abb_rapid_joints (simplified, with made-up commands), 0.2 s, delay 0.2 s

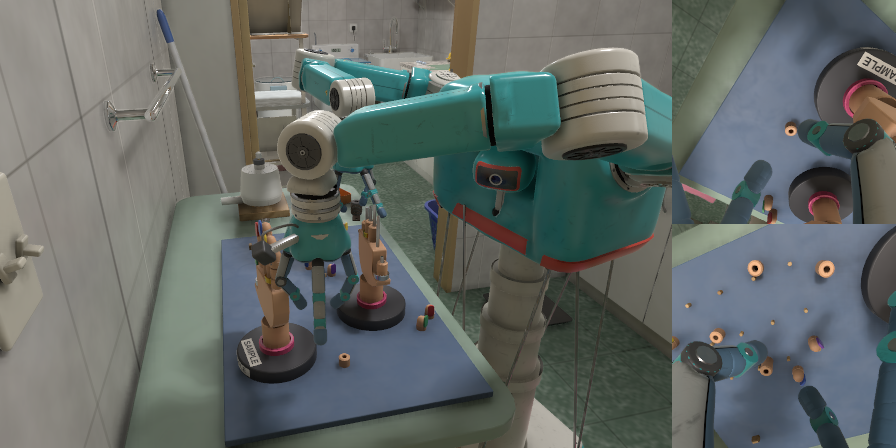R joints 95 51 -75 120 101 -86 76, 363 -124 158, -1 0 -100, 98 22 -1, 35, tips 0 -24 123, 90 0 114, 0 24 123, -96 0 109. L joints 108 44 -103 70 -62 78 20, 569 191 169, 0 0 -100, 93 -36 0, 30, tips 0 22 123, 96 0 108, 0 -21 123, -96 0 108. Torso joints 390. Base. Camera 767 699 526, -37 -83 -41, -91 41 -1
T_ROB_R: MoveAbsJ [94.8,50.9,-75.1,119.8,101.1,-85.8,75.8], v10, fine, tool0;
T_ROB_R: g_MoveTo 35.0;
T_ROB_R: Set_thumb [0.0,-24.3,123.3];
T_ROB_R: Set_index [89.9,0.0,113.9];
T_ROB_R: Set_middle [0.0,24.1,123.2];
T_ROB_R: Set_ring [-95.6,0.0,109.2];
T_ROB_L: MoveAbsJ [107.6,43.5,-102.8,69.5,-62.4,77.6,19.9], v10, fine, tool0;
T_ROB_L: g_MoveTo 29.8;
T_ROB_L: Set_thumb [0.0,21.9,122.8];
T_ROB_L: Set_index [96.1,0.0,108.4];
T_ROB_L: Set_middle [0.0,-21.4,122.9];
T_ROB_L: Set_ring [-96.0,0.0,108.5];
Set_torso [390.0];
Set_base [0.0,0.0,0.0];

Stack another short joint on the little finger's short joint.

T_ROB_R: MoveAbsJ [85.3,62.5,-79.4,130.6,91.1,-80.3,75.4], v300, fine, tool0;
T_ROB_R: g_MoveTo 35.5;
T_ROB_R: Set_thumb [0.0,-24.7,123.3];
T_ROB_R: Set_index [94.4,0.0,109.8];
T_ROB_R: Set_middle [0.0,24.7,123.2];
T_ROB_R: Set_ring [-96.4,0.0,108.8];
T_ROB_L: MoveAbsJ [107.6,43.6,-102.8,69.6,-62.5,77.5,20.0], v10, fine, tool0;
T_ROB_L: g_MoveTo 30.4;
T_ROB_L: Set_thumb [0.0,22.1,122.9];
T_ROB_L: Set_index [95.8,0.0,108.6];
T_ROB_L: Set_middle [0.0,-20.9,122.7];
T_ROB_L: Set_ring [-95.7,0.0,108.8];
Set_base [-0.2,0.0,0.0];
